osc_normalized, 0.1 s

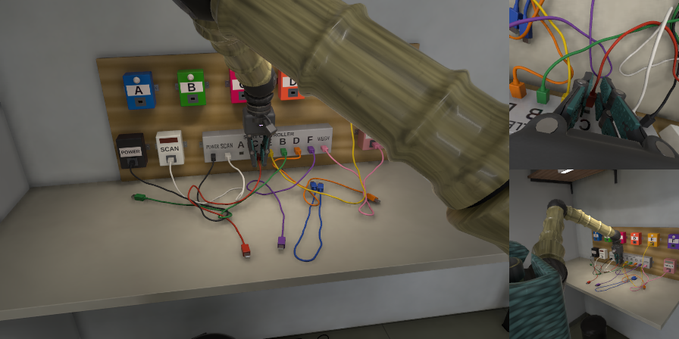R 440 -912 97, 4 -17 -98, 98 19 0, 16. Base. Camera 386 39 527, 6 -89 -44, -100 -6 -3

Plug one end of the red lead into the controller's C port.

[-0.001, -0.011, 0.002, -0.009, -0.006, 0.001, 1.00, 0.000, 0.000, 0.000]
